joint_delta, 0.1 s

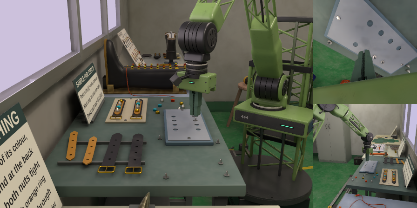R joints -3 30 101 0 49 3, 820 38 845, 0 0 -100, -1 -100 0, 3. Torso joints 403. Base. Camera 1618 528 1181, -74 -60 -30, -63 78 0

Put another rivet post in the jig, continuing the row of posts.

R500501503500497500497 B500500500
